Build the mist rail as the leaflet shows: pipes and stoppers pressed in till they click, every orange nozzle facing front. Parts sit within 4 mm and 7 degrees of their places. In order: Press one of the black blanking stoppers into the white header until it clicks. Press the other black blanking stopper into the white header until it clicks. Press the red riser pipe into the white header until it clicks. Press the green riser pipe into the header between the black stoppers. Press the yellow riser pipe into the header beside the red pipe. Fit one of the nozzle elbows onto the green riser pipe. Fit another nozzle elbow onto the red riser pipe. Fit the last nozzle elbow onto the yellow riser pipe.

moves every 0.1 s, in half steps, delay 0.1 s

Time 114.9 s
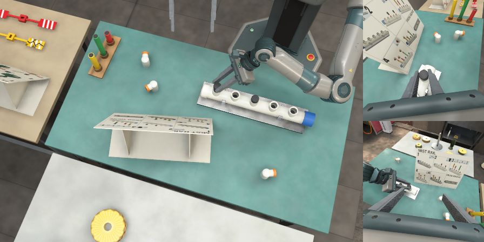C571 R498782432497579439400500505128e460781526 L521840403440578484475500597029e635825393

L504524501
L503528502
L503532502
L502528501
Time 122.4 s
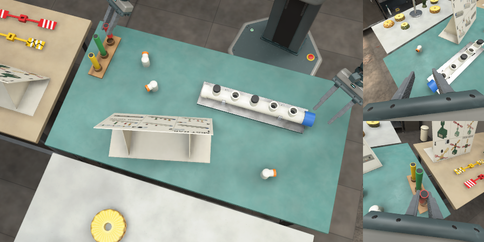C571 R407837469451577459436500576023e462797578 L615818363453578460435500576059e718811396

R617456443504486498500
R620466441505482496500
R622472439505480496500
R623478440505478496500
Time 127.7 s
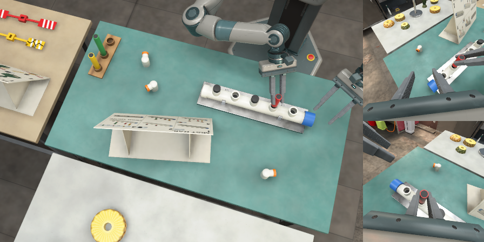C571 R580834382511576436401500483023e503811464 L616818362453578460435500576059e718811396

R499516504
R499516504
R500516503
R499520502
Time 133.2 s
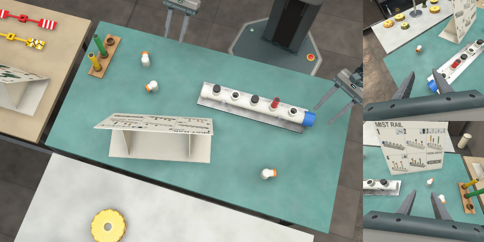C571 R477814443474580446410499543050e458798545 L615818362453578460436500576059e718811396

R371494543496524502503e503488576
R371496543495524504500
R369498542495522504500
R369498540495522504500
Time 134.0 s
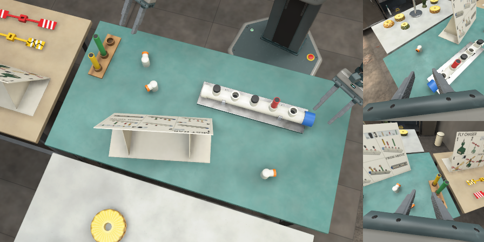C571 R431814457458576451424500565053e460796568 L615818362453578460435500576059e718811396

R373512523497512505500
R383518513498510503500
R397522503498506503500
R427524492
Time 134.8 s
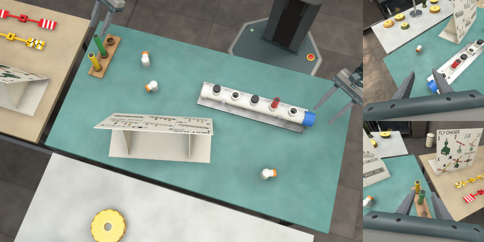C571 R400821459453575453429500571053e460798567 L615818362453578460435500576059e718811396

hold
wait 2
R503498500
R506498499
hold
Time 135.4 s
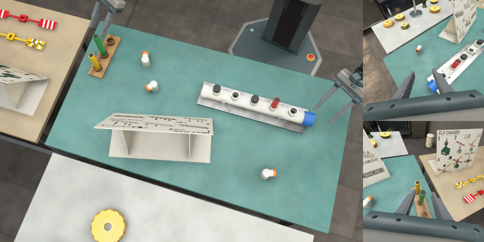C571 R400821459453574453429500571053e460799566 L615818362453578460435500576059e718811396

hold
R503496500
hold
hold
R492512494500502500497
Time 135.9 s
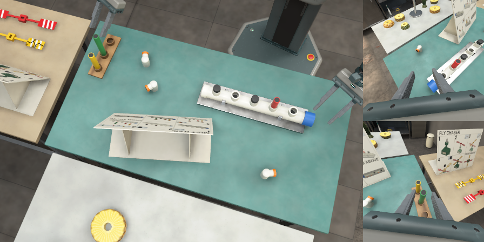C571 R401821458453574453429500571053e460799566 L615818362453578460435500576059e718811396

R485528487
R479550481e498512479
R479560481500500500497
R485556487
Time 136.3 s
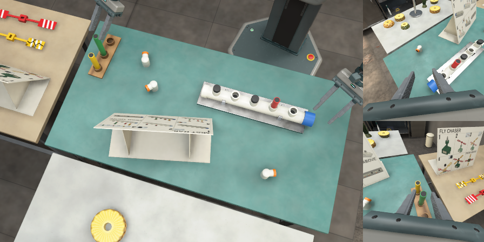C571 R398825456452574453430500571050e459800564 L615818362453578460435500576059e718811396

R493542493
R497522498
R500508500
hold
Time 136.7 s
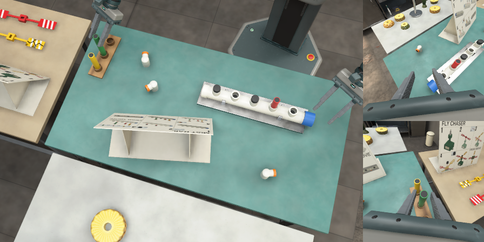C571 R396834454453575453430500571047e459802563 L615818362453578460435500576059e718811396

R502498501500500500460
R503498502500500500460
R503498502500500500465
hold
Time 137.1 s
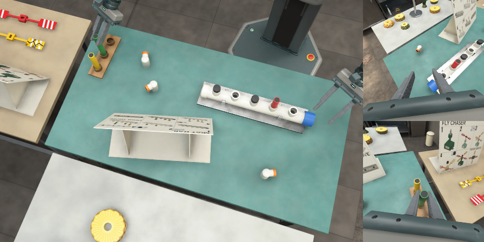C571 R396834454453575453430500571023e459802563 L615818362453578460435500576059e718811396

hold
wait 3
R502476501
R502454501
R502430501
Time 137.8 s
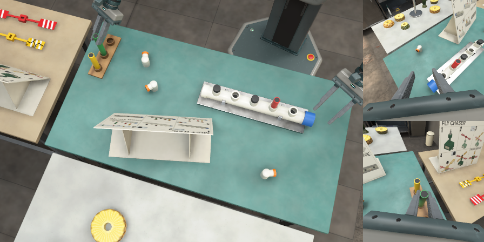C571 R396833454453575453430500571022e459802563 L615818362453579460435500576059e718811396

R506422499
R523426492
R547436482
R579446468502496501500
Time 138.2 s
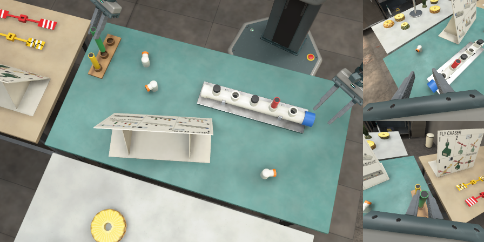C571 R398821453453575453430500571022e459799560 L615818362453578460435500576059e718811396

R603454458502492501500
R618462454503488500500
R622470452502486497500
R625474451502482497500
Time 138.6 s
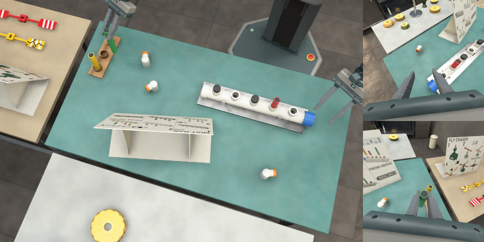C571 R415813446454575452427499568022e458798556 L615818362453579460435500576059e718811396

R625476449502480497500
R626480450502478497500
R626482450502478497500e500494448
R626484450502478497500
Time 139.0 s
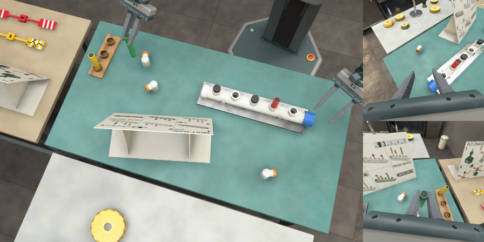C571 R437810437461576448419499559022e458797549 L615818362453579460435500576059e718811396

R625484451501480498500
R626486450501480498500
R626488450501478498500
R626490450501478498500
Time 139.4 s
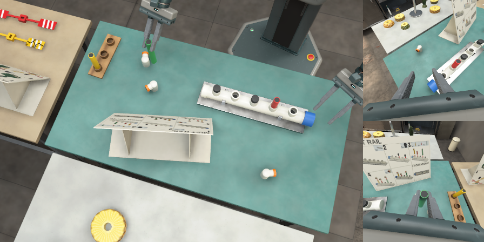C571 R459807428469577445413499549022e458796539 L615818362453578460435500576059e718811396

R626490450498478499500
R626492450498480499500
R626492450498478499500
R625494451498478499500
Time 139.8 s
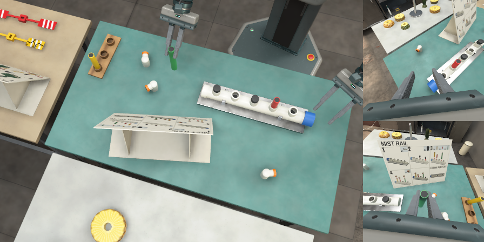C571 R480806419476577441407500537022e461797525 L615818362453579460435500576059e718811396

R627494453498478499500
R627496453497480500500e529494418
R628498451497480500500e535494412
R626500450497480500500
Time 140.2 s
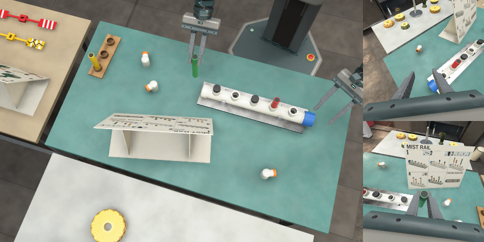C571 R503805410484576438403500525022e465796510 L615818362453579460435500576059e718811396

R625504451497480500500
R624506450496482499500
R621512454496486499500
R611518458496490499500
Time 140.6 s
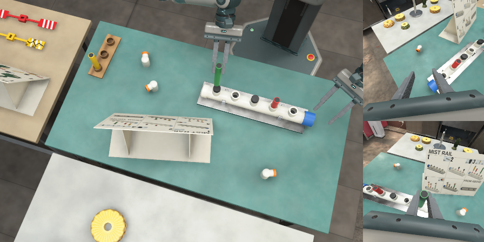C571 R524807401491575435401500514022e473796495 L616818362453578460435500576059e718811396

R596524465497494500500
R567528474
R542526486
R518518496500498500500
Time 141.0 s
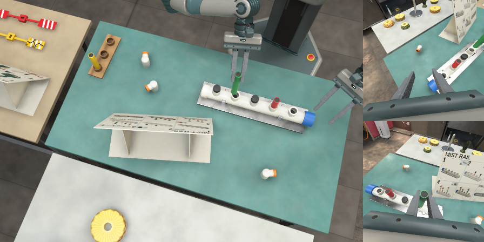C571 R540811395493575434401500511022e481798482 L616818362453578460435500576059e718811396

hold
hold
hold
hold
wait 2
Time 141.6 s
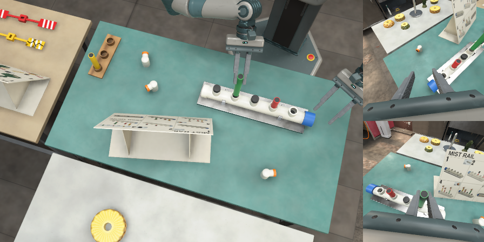C571 R542813394493575434400500510022e483799481 L616818362453578460435500576059e718811396

R497498505
R495498507
hold
hold
hold
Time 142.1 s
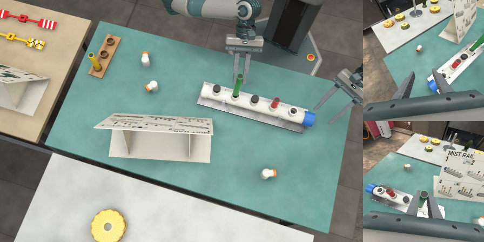C571 R541813394493575434400500510022e482799481 L616818362453578460435500576059e718811396

R500504503
R502512501498500499500
R502516501
R500518503
R499516504
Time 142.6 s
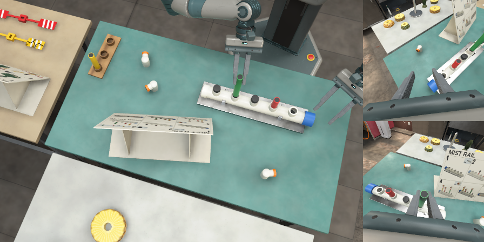C571 R541815394494574433400500510022e482801482 L616818362453578460435500576059e718811396

R499516504
R499518504
R499524502
R499532502
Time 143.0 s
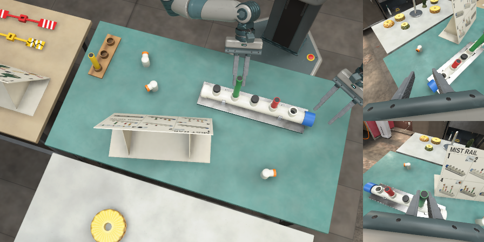C571 R541818394494574433400500510022e482803482 L616818362453578460435500576059e718811396

R499536502
R500534503
R500542503
R500542500
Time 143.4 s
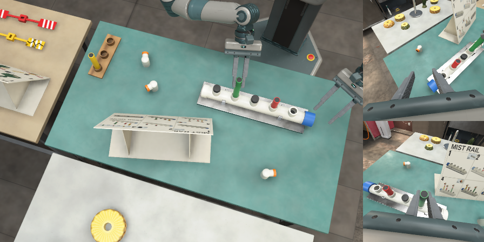C571 R541821395494574433400500510022e482806483 L616817363453578460435500576059e718810396

R499540504
R500526503
R500512503
R500502503
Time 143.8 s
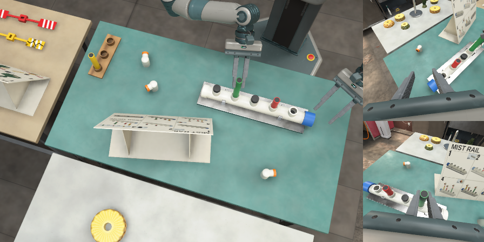C571 R542821394493574433400500510022e482806483 L616818362453578460435500576059e718811396

R500496503
hold
R499494504
hold
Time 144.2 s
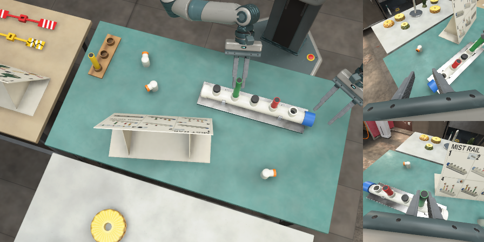C571 R541821394493574433400500510022e482806483 L616818362453578460435500576059e718811396

hold
R499496504500500500525
R499498504
hold
hold
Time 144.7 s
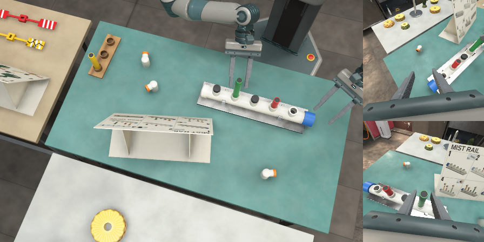C571 R541821394493574433400500510047e482806483 L616818362453578460435500576059e718810396

hold
hold
R500500503
hold
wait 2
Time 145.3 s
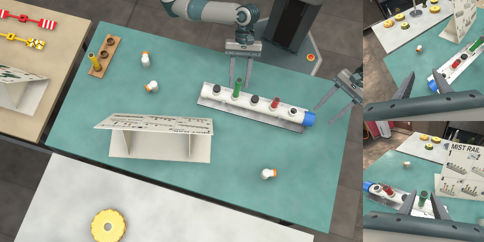C571 R542821394493574433400500510047e482806483 L616818362453578460435500576059e718811396

R498480503
R498462506
R499450519
R496450537500502500500
R481454565
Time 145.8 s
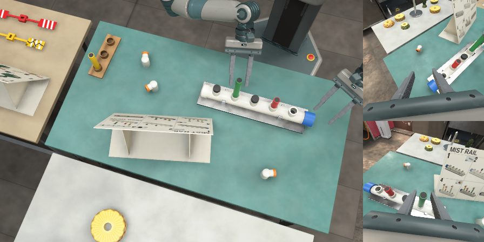C571 R541817395493574433400500510047e482803482 L616818362453578460435500576059e718811396

R456456586501506498500e456468555
R428464594503508500500
R408474592504512498500
R393482581504514498500
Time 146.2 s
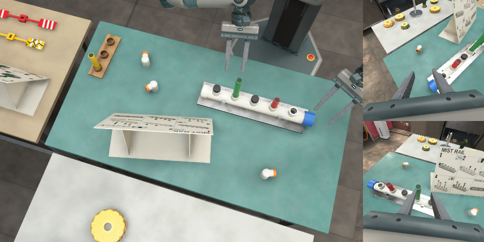C571 R535809408492574433401500513047e476798490 L616818362453578460436500576059e718811396

R385490573504516498500
R380496565504518501500
R377498560504520501503
R375502556503520500500
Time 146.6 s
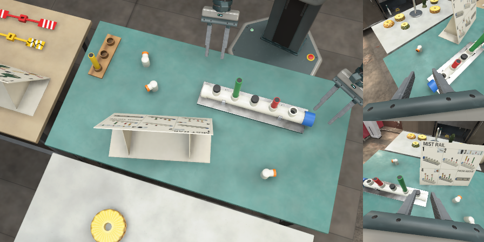C571 R516807420487576436402501521047e466797508 L616818362453578460435500576059e718811396

R373504552503520500500
R372506549503520500500
R373508545502520501500
R372512542502520501500
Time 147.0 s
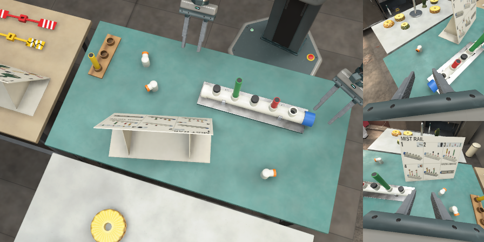C571 R494808429480577439406501533050e460798527 L616818362453578460436500576059e718811396

R372512539500520500500e490500586
R370514538500522500500
R370514535499522502500
R371518533500520503500
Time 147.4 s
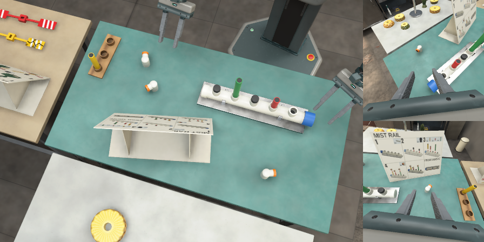C571 R471810436473577443410501544050e458798542 L615818362453578460435500576059e718811396

R370518531499520502500
R370520531499520502500
R370520528498520503503
R369522525498520503500
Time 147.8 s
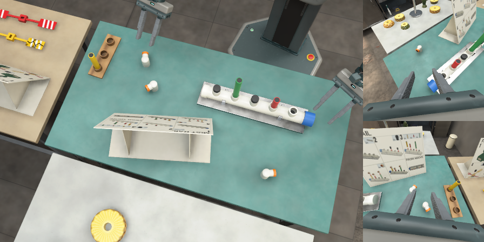C571 R448814441466577446416501555050e458799553 L615818362453578460435500576059e718811396

R370524521498520503500
R371526519498520503500
R374528516497518505500
R375532510497516505500
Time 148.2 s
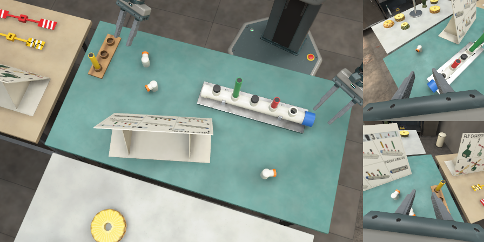C571 R425818445459576450423500564053e459800557 L615818362453578460435500576059e718811396

R377536504498514503500e500506483
R391540494499510502500e501512471
R406542487499506502500e499510463
R435536481e502520462
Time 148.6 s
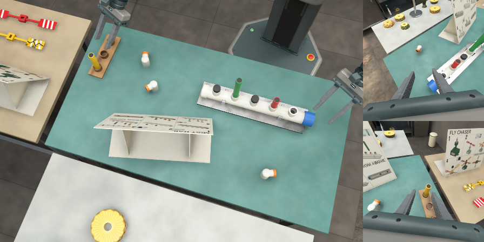C571 R403825446454575453429500570053e459802555 L615818362453578460435500576059e718811396

R461530479e502514467
R484516484
R499506492499502502500
hold
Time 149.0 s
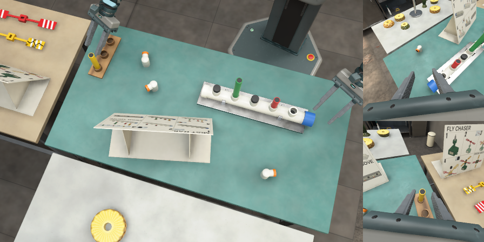C571 R394831443453575453430500571053e459804550 L615818362453578460435500576059e718811396

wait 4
R503496500
hold
R503496500
hold
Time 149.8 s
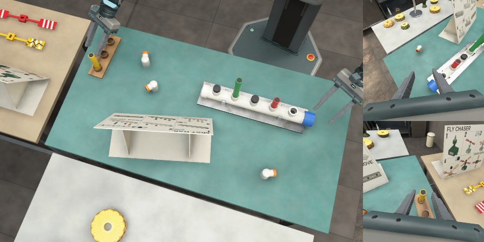C571 R394831442453575453430500571053e459804549 L615818362453578460435500576059e718811396

hold
R495512494500500500497
R486528485500498500494
R481550479
R479560478
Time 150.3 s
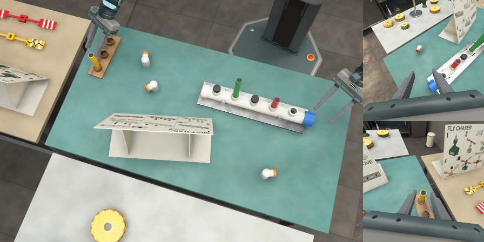C571 R393833441453575453430500571047e459805548 L615818363453578460435500576059e718811396

R486556485499500502500
R491542491
R498524499
hold
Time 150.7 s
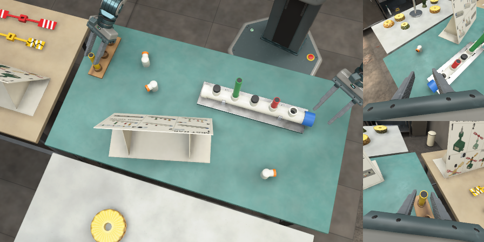C571 R390843438453575453430500571047e460809545 L615818362453579460435500576059e718811396

hold
R502498501500500500460
R502498501500500500460
R502496501500500500465
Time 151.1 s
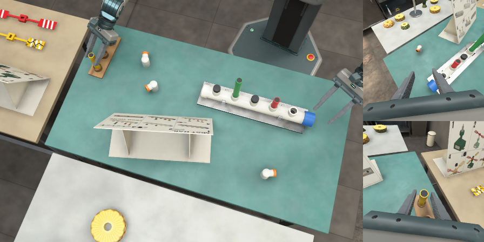C571 R390845438453574453430500571035e460809545 L615818362453578460435500576059e718811396

hold
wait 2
R502476501
R502452501
R502432501
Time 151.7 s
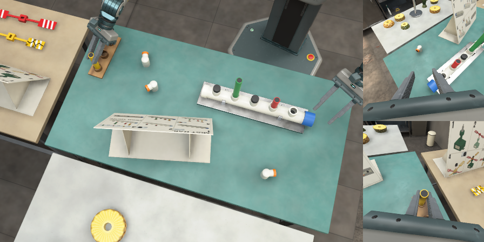C571 R390844438453574453430500571023e460809545 L615818362453578460435500576059e718811396

R507426505
R519430518
R537434534502498501500
R566438542502496501500
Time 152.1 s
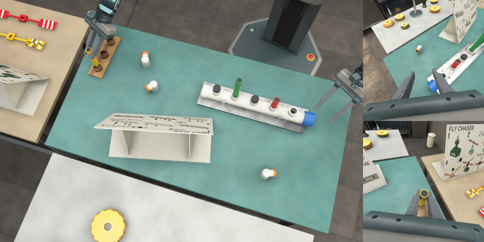C571 R391832438453574453430500571023e459805544 L615818362453578460435500576059e718811396

R594438540501494498500
R616444526502492497500
R628450513505490496500
R635460500505486496500
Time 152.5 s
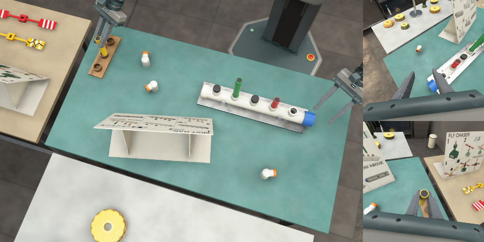C571 R405822445454574452428500569023e459801554 L615818363453578460435500576059e718811396

R637466494505484496500
R637470490505480496500
R637472487505480496500
R639476481505478496500
